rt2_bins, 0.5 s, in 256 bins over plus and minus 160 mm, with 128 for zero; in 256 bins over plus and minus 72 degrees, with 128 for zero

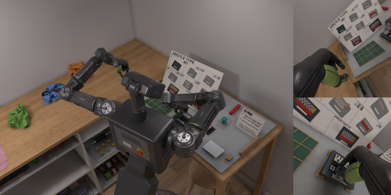R 426 56 72, -4 0 -100, 96 -28 -4, 2, tips 15 34 124, 16 57 126, 7 45 64, -10 43 57, -22 42 52. L 342 396 316, 0 -1 -100, -96 26 -1, 5, tips 15 -32 124, 16 -62 126, 6 -43 74, -10 -40 66, -21 -39 60. Base. Camera -663 -673 1438, 55 50 -67, 59 -80 -11

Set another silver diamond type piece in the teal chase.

0 127 131 116 128 128 128 254 128 128 128 128 128 128 128 128 128 128 128 128 128 128 128 128 128 128 128 128 128 242 128 128 128 128 128 128 128 128 128 128 128 128 128 128 128 128 128 128
